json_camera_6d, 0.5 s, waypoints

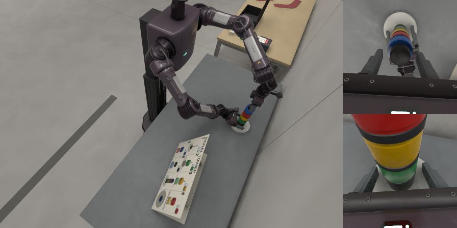R 487 56 1280, 84 39 38, -15 84 -53, 85. L 490 -49 1115, -3 53 85, -42 76 -49, 65. Base. Camera 1937, 3 -53 -85
{"right": {"position": [0.487, 0.056, 1.280], "rotation": [0.520, -0.390, -0.760, -0.148, 0.835, -0.529], "gripper": 0.085}, "left": {"position": [0.490, -0.049, 1.115], "rotation": [0.907, 0.370, -0.201, -0.420, 0.765, -0.489], "gripper": 0.065}, "base": [0.000, 0.000, 0.000]}

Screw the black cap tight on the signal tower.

{"right": {"position": [0.419, 0.025, 1.250], "rotation": [0.519, -0.389, -0.761, -0.149, 0.836, -0.529], "gripper": 0.085}, "left": {"position": [0.502, -0.097, 1.072], "rotation": [0.907, 0.370, -0.201, -0.420, 0.765, -0.488], "gripper": 0.065}, "base": [0.000, 0.000, 0.000]}
